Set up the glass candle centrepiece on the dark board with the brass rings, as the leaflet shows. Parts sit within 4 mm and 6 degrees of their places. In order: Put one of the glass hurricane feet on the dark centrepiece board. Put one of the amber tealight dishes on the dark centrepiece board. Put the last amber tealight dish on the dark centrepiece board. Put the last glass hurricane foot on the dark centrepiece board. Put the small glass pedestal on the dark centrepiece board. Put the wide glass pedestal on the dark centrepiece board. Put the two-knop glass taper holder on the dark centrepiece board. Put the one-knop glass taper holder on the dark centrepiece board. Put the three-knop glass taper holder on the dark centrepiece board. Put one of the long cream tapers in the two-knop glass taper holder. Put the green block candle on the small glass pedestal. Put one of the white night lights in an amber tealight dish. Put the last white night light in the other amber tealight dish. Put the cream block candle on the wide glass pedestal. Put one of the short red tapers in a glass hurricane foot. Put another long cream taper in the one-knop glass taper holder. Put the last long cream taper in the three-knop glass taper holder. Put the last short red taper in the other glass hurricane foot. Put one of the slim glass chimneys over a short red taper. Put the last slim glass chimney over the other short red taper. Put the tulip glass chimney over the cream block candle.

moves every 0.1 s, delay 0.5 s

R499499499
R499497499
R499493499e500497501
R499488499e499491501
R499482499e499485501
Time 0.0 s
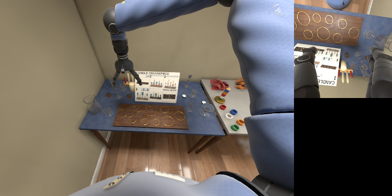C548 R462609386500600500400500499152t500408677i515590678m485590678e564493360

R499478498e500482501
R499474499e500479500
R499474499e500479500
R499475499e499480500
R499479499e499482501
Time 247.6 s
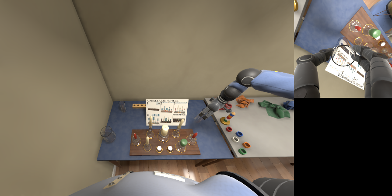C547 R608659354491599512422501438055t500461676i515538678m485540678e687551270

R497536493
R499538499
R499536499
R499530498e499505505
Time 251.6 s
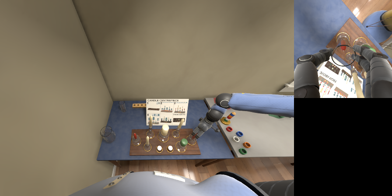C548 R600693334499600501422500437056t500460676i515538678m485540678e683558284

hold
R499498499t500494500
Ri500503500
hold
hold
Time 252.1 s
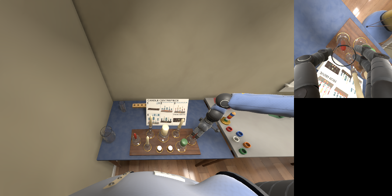C548 R600693334499600501422500437066t500456676i515543678m485544678e683558284

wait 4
R499495499
R499487499
R498477500e505492491
R495468500
R485462504
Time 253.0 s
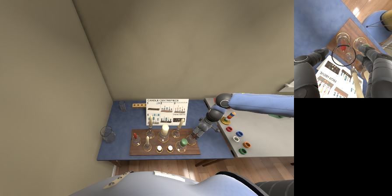C548 R600693334499600501422500437086t500445676i515553678m485553678e683558284

R471460509500500500500e491485523
R459462515e482482541
R452466519e476484549
R449472520e471485553
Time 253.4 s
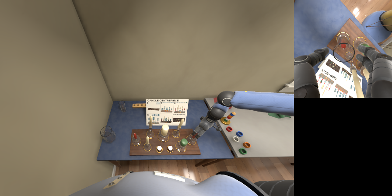C548 R600686334499600501422500437086t500445676i515553678m485553678e683556283

R449476520e467486553
R448477521e464484552
R447482521e462487550
R447483524500500500500
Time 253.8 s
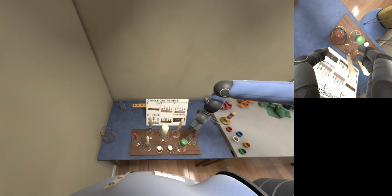C547 R587671340499600501422500437086t500445676i515553678m485553678e680550292

R446486526
R447491527
R448493528e455495539
R449496528e457496535
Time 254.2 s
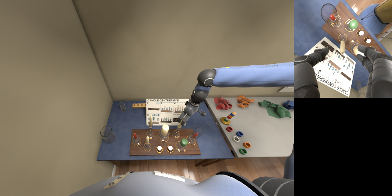C548 R566661348499600501422500437086t500445676i515553678m485553678e666542315

R449499528e454492533
R450502529e450485531
R449503530e449488529
R449506529e452501526
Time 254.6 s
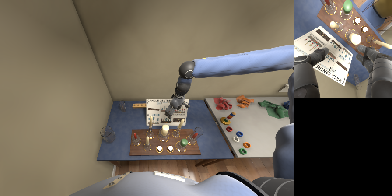C548 R545656360500600501422500437086t500445676i515553678m485553678e647538336

R449509528e453509524
R449510528
R448511527
R448513525
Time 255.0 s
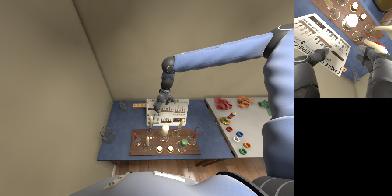C548 R524657372500600500422500437086t500445676i515553678m485553678e625533352

R448515524501500500500e446515517
R448515525e447514514
R448516525e448516511
R449518524e447518509
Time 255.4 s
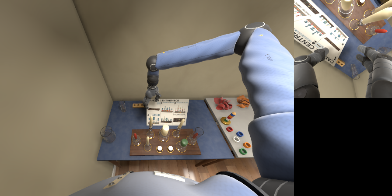C548 R503661385500600500422500437086t500445676i515553678m485553678e604534363

R450518525
R450519525501500500500
R451522524
R450521525
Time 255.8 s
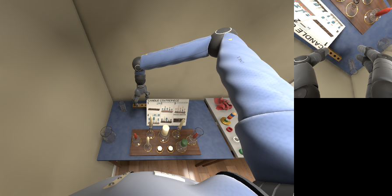C548 R481667396500600500422500437086t500445676i515553678m485553678e581539370

R451522526e439520496
R452523525
R453525525
R458525522
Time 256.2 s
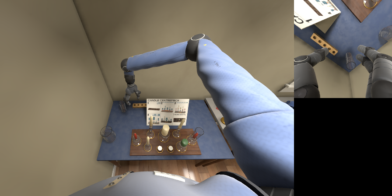C548 R460675406500600499422500437086t500445676i515553678m485553678e558547373

R466524517e450532484
R478520512e464528486
R489516506
R496511502
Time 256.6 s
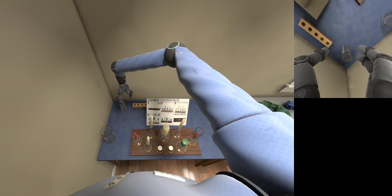C548 R440684417500600499422500437086t500445676i515553678m485553678e533555372

R499505500
R500502499
hold
hold
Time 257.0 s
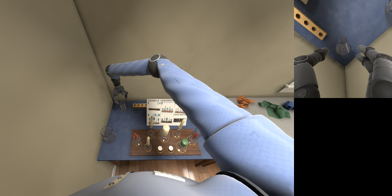C548 R428695424500600499422500437086t500445676i515553678m485553678e512567366

hold
hold
hold
R501499499
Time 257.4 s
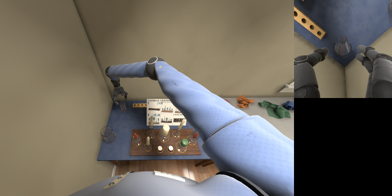C548 R427697425500600500422500437086t500445676i515553678m485553678e509570365

R502499499
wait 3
R500508499t500505500i500495500m500495500
R500517499
R500525499t500505500i500495500m500495500
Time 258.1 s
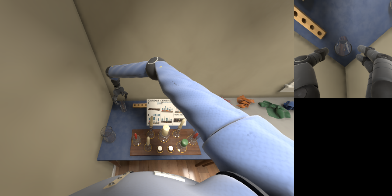C548 R427698425500600500422500437086t500445676i515553678m485553678e509570365

R500526500t500505500i500495500m500495500
R501523499t500505500i500495500m500495500
R500514499500500500500t500505500i500495500m500495500
R500505498t500505500i500495500m500495500
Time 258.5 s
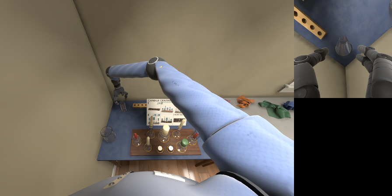C548 R427699425500600500422500437084t500446676i515553678m485552678e509571365

R500500498t500505500i500495500m500495500
Rt500505500i500495500m500495500
Rt500505500i500495500m500495500
Rt500499500i500495500m500499500
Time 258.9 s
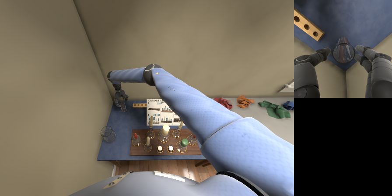C548 R427710425500600500422500437071t500453676i515546678m485546678e505579362

Rt500501500i500499500
Rt500507499i500496499m500495499
Rt500514497i500492498m500490498
Rt500517496i500488497m500487497
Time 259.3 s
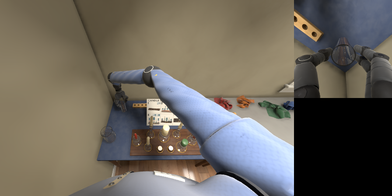C548 R427711425500600500422500437060t500459676i515541678m485541678e505580362

hold
Ri500488498m500486498
R501494499m500487498
R501488498
R504479493
R507471486
R513464476e535473515
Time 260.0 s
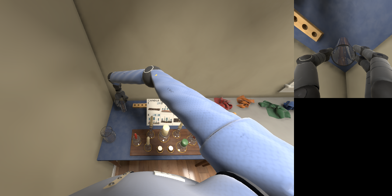C548 R427711425500600500422500437055t500461676i515538678m485539678e505580362

R516461468e540470515
R519461463500500501500e545471514
R520463461500500501500
R521464460501500501500
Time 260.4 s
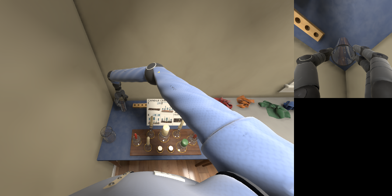C548 R428706424500600500422500437055t500461676i515538678m485539678e508577363

R520465460501500501500
R520467459501500502500
R521468459501500502500
R521470457501500502500
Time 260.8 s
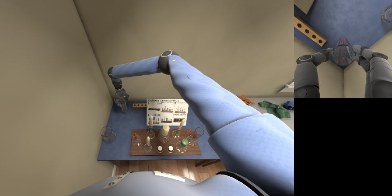C548 R435691411499600502422501437055t500461676i515538678m485539678e526564370

R521471456501500501500
R521475454501500501500e527484499
R521479453501500501500e527485499
R522482451501500501500e524490498
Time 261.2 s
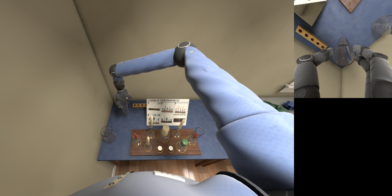C548 R443677395496600505422500437055t500461676i515538678m485539678e544555373

R521482451501500501500e521488498
R522487449500500501500e515476497
R521484451500500501500e512470497
R522488449500500500500e508480497
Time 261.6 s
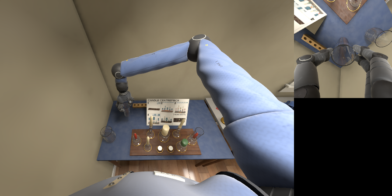C548 R452665377493599509422501437055t500461676i515538678m485539678e558547373

R522490449500500500500e509491498
R522494450e506497499
R520501454e502503500
R513514467e499514502
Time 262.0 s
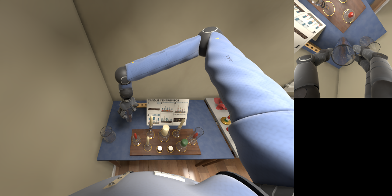C548 R461659357491599511422500437055t500461676i515538678m485539678e566540372

R506526483e500523503
R501532494
R500535497
R499534499
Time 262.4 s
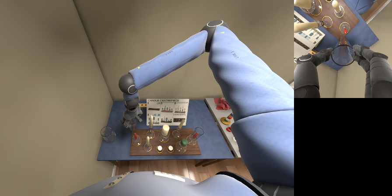C548 R471657337490599512422500437055t500461676i515538678m485539678e568534372

R499533498
R499528498
R499523498e503519500
R499516499
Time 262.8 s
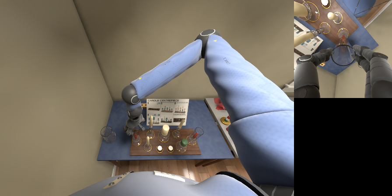C548 R474668330490599512422500437055t500461676i515538678m485539678e566542373

R499510499
R499504499
R499501499
R499500499
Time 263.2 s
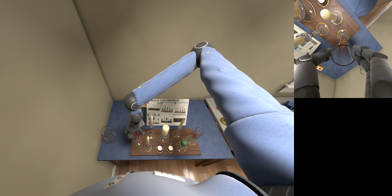C548 R474682330491599511422500437055t500461676i515538678m485539678e566555373

hold
hold
hold
hold
